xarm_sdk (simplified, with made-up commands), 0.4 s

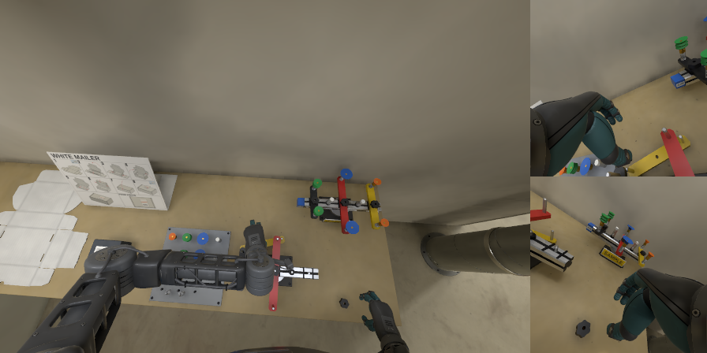R 51 -341 995, 1 0 -100, 97 -25 1, 43, tips 14 18 124, 24 76 126, 6 76 126, -10 40 66. L 295 17 1058, 0 1 -100, -98 -18 0, 55, tips 15 -13 124, 24 -81 126, 6 -84 125, -10 -40 66. Base. Camera 219 -3 1796, 40 -2 -92, -5 -100 0
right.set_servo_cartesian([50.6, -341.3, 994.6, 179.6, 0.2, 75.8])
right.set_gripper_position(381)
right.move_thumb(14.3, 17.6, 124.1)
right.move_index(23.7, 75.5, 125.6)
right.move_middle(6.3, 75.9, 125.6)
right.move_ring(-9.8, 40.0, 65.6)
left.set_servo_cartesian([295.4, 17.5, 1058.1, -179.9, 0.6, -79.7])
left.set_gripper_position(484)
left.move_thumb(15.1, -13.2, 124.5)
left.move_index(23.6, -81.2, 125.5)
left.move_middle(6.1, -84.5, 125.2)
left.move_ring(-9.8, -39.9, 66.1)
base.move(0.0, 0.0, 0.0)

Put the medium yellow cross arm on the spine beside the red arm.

right.set_servo_cartesian([50.9, -341.2, 994.6, 179.6, 0.1, 75.8])
right.set_gripper_position(380)
right.move_thumb(14.4, 17.4, 124.1)
right.move_index(24.1, 74.9, 125.6)
right.move_ring(-9.8, 40.0, 65.7)
left.set_servo_cartesian([288.4, 8.6, 1009.5, -179.9, 0.5, -79.7])
left.set_gripper_position(381)
left.move_thumb(15.2, -19.0, 124.5)
left.move_index(23.6, -76.2, 125.5)
left.move_middle(6.1, -77.5, 125.2)
left.move_ring(-9.5, -39.8, 66.7)
base.move(0.0, 0.1, 0.0)
